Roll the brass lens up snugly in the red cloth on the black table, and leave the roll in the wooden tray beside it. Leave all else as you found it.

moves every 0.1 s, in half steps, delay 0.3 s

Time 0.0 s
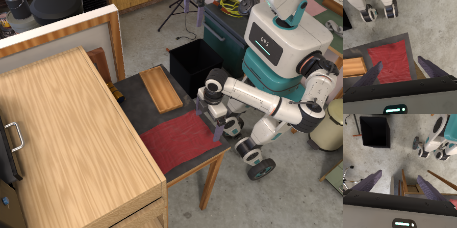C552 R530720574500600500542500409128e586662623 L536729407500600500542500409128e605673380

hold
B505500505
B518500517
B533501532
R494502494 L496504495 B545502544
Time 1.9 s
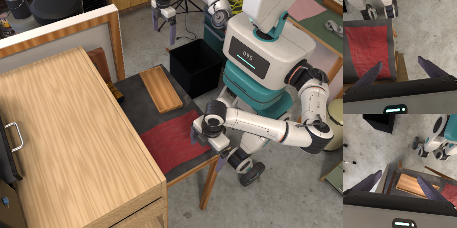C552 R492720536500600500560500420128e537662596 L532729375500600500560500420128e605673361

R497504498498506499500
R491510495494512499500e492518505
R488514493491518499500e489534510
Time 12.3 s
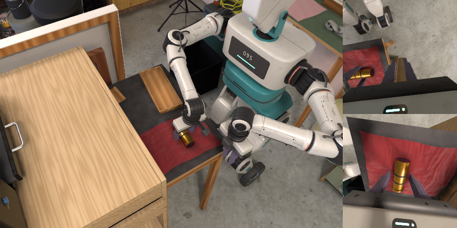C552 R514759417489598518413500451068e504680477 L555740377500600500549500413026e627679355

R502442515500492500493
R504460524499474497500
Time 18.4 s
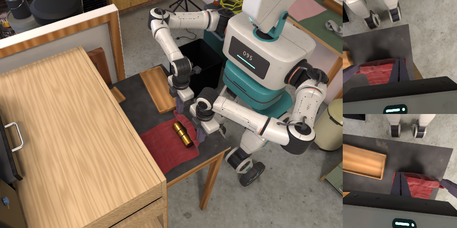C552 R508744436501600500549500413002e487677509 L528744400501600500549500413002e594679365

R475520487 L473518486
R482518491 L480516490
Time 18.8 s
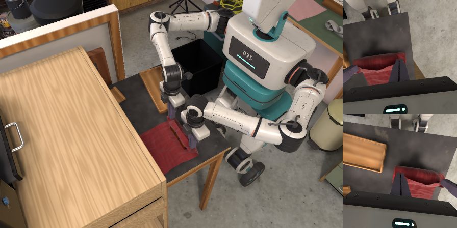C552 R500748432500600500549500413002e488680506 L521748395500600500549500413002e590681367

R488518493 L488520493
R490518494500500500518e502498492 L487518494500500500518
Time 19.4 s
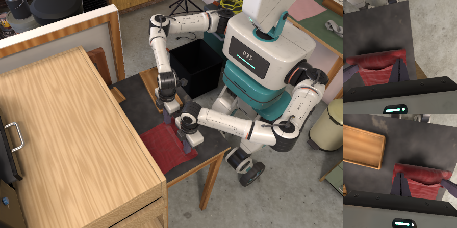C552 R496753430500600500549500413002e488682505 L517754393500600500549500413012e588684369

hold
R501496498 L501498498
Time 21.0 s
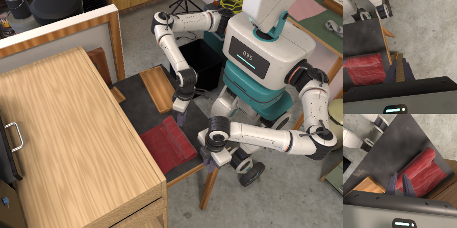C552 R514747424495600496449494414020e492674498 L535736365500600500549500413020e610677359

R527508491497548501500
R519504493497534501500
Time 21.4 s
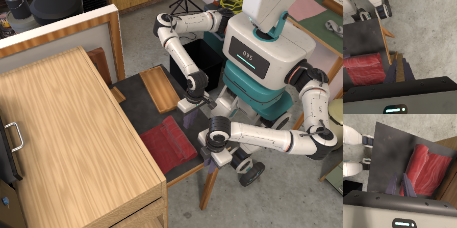C552 R521749422492600496417491444020e495673493 L535736365500600500549500413020e610677359

R500500500500500500500
R500500500
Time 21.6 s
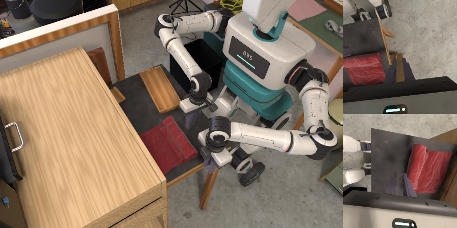C552 R522749421492600496413491451020e495673492 L535736365500600500549500413020e610677359

R500504500
R500522500
R498542499
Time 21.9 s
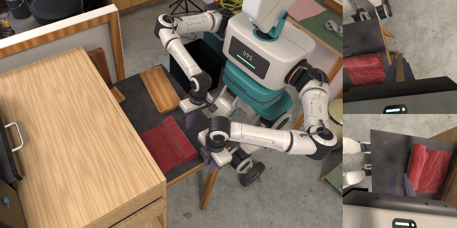C552 R522749421492600496413491451020e495673492 L535736365500600500549500413020e610677359

R498554499
R497554498
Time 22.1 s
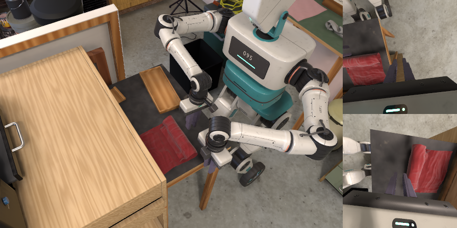C552 R522750421492600496413491451020e495674491 L535735365500600500549500413020e610677359

R488536493
R480514490
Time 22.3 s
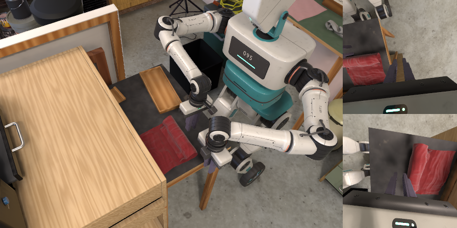C552 R522755421492600496413491451020e495677491 L535736365500600500549500413020e610677359

R479496489
R480484490
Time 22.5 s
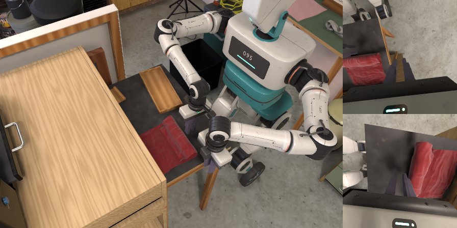C552 R521761421492600496413491451020e495680490 L535736365500600500549500413020e610677359

R481478488
R481478488
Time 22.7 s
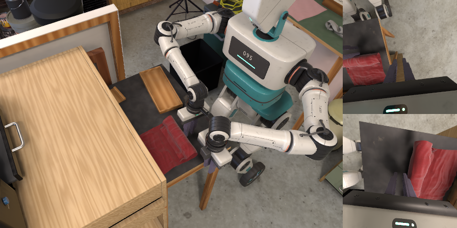C552 R519762420492600496413491451019e495680490 L535736365500600500549500413020e610677359

R478478486
R473478486
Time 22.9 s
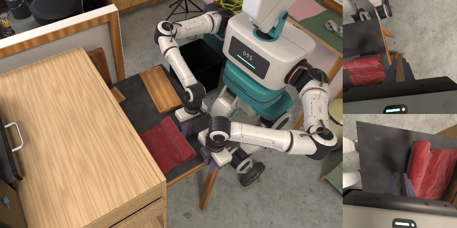C552 R517760418492600496413491451020e495679490 L535736365500600500549500413020e610677359

R468480483
R461482479
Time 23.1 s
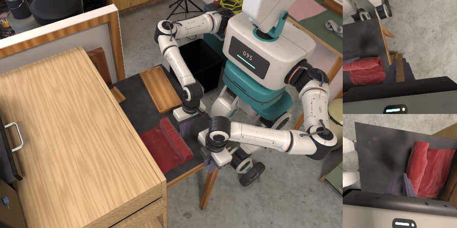C552 R514757417492600496413491451020e495678490 L535736365500600500549500413020e610677359

R456488475
R453494473
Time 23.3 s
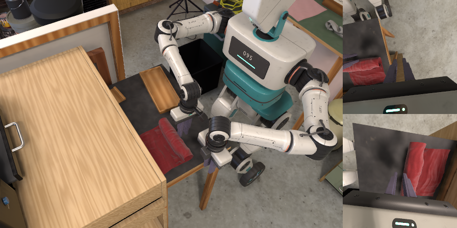C552 R512755416492600496413491451020e495678490 L535736365500600500549500413020e610677359

R451500472
R450502471
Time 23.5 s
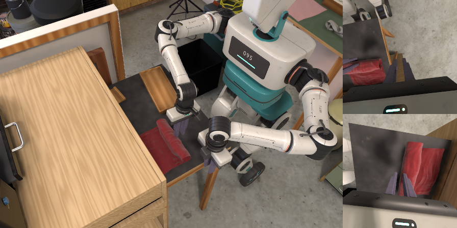C552 R507753413492600496413491451020e496678488 L535736365500600500549500413020e610677359

R450504471
R450504474
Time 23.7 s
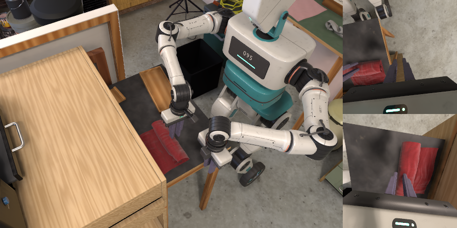C552 R501752410492600496413491451019e497679486 L535735365500600500549500413020e610677359

R456502475
R463498480
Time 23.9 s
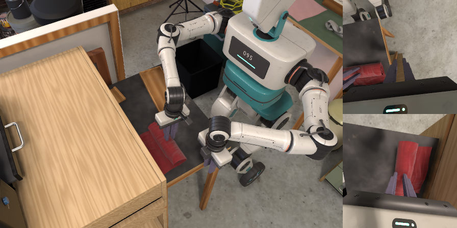C552 R496752407492600496413491451020e499680484 L535735365500600500549500413020e610677359

R479498489
R493498496
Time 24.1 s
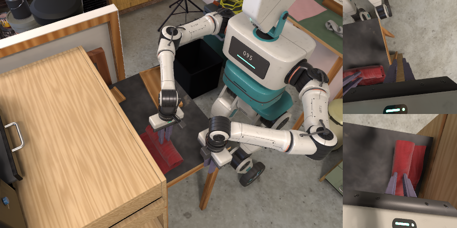C552 R490752404493600496413492451020e501681481 L535736365500600500549500413020e610677359

R499488497
R501478498
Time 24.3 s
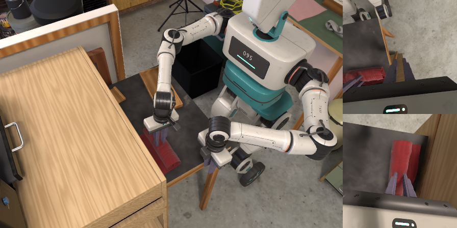C552 R487752402493600496413492451020e502682479 L535736365500600500549500413020e609677359

R515480509
R531488519499500502500
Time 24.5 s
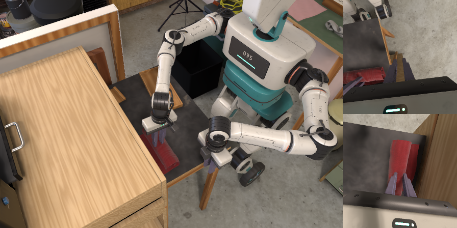C552 R486751402492600496413491451020e502681479 L535736365500600500549500413020e609677359

R544498525496500510500
R553506528493500515500
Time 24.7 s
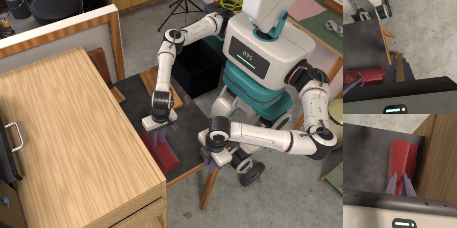C552 R487749402492600496413491451020e502680480 L535736365500600500549500413020e609677359

R549508528493500512500e483474534
R534506521495500509500e492480521
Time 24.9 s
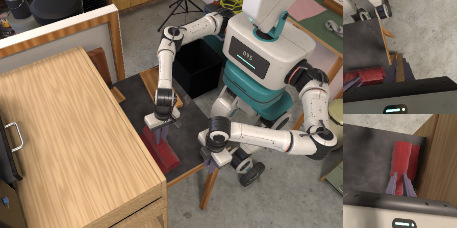C552 R491748404490599495413489451020e499678484 L535736365500600500549500413020e609677359

R519502512
R508502502500500500500
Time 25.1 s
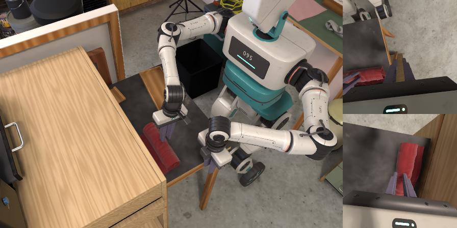C552 R497748407484598492414482452020e497675488 L535736365500600500549500413020e610677359

hold
R500500500
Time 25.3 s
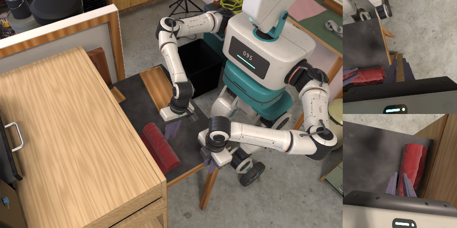C552 R500749409482598490415479452020e497674489 L535736365500600500549500413020e610678359

R500502500
R503518502
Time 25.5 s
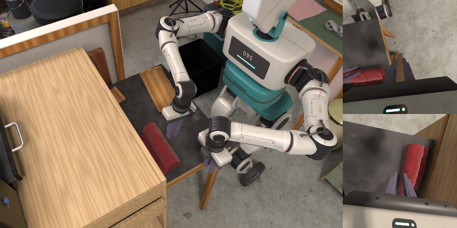C552 R501749409481598490415479452020e497674489 L535736365500600500549500413020e610677359

R505536503
R500536500
R491526495
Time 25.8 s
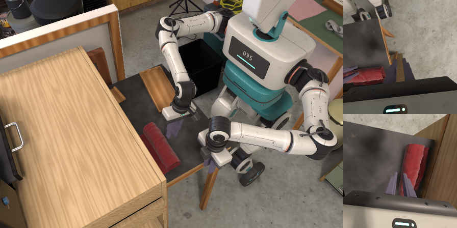C552 R501750409482598490415479452020e497675489 L535736365500600500549500413020e609677359

R483508490
R477494488
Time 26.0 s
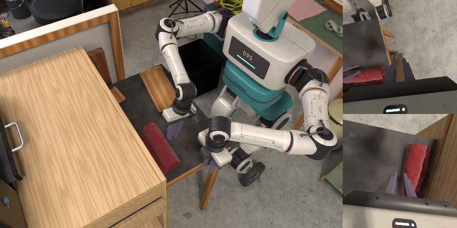C552 R501753410482598490415479452020e496676489 L535736365500600500549500413020e609677359

R472486485
R468486483
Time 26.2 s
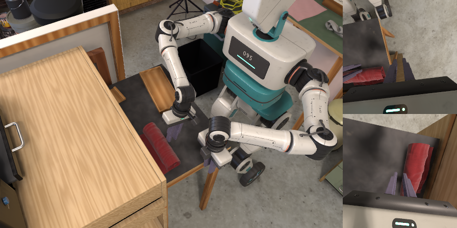C552 R500756409482598490415479452020e496678488 L535736365500600500549500413020e609677359

R463490480
R461494479
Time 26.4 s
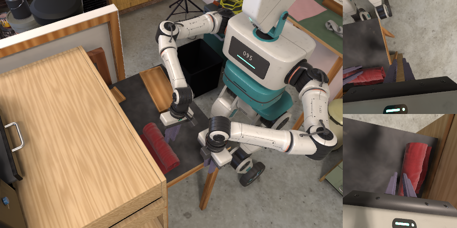C552 R498756408482598490415479452020e497678488 L535736365500600500549500413020e609677359

R458496477
R456498475
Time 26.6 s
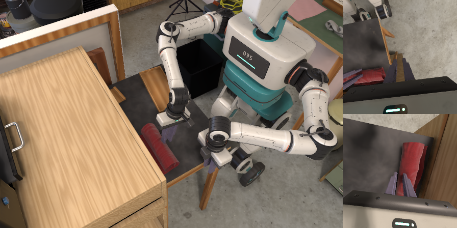C552 R493754405482598490415479452020e498678486 L535736365500600500549500413020e609677359

R460500478
R467500482
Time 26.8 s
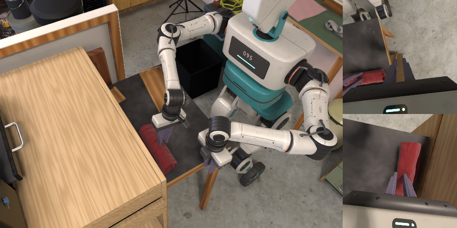C552 R489753403482598490415479452020e499679484 L535735365500600500549500413020e609677359

R479502489
hold
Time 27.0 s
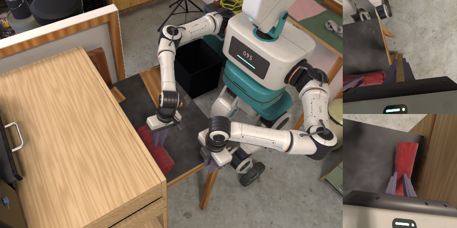C552 R485752401482598490415479452020e500680482 L535735365500600500549500413020e609677359

R502498501
R503492502500500500540
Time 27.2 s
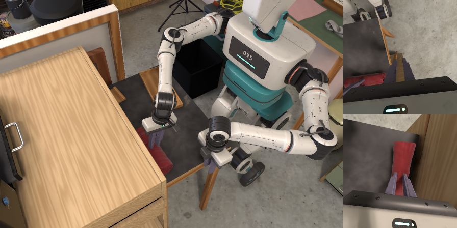C552 R481752398482598490415479452020e502681479 L535736365500600500549500413020e609677359

R502492501500500500540
R500496500500500500540
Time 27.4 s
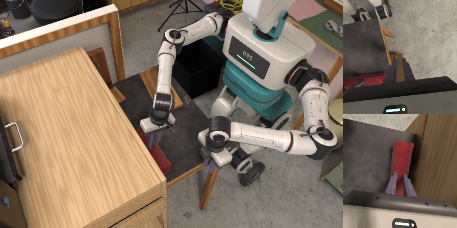C552 R480752398482598490415479452020e502681479 L535736365500600500549500413020e609677359

R500498500500500500540
R501498498500500500527
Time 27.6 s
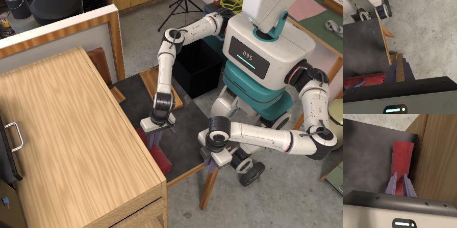C552 R481751398482598490415479452020e502681479 L535736365500600500549500413020e609677359

hold
R500500500
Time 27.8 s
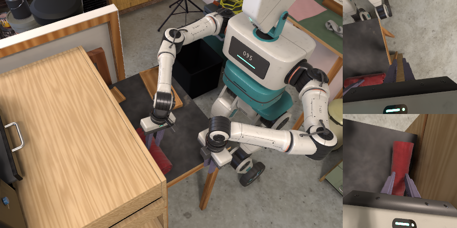C552 R481751398482598490415479452055e502681479 L535736365500600500549500413020e609677359

hold
hold
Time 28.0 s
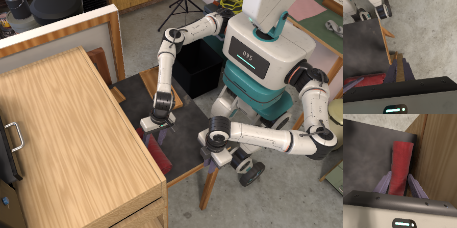C552 R481751398482598490415479452060e502680479 L535736365500600500549500413020e609677359

hold
R500512500500500500506
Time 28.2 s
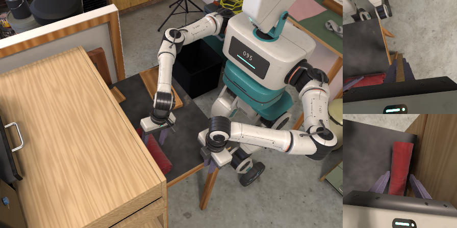C552 R481751398482598490415479452072e502680479 L535736365500600500549500413020e609677359

R500526500500500500507
R498534499
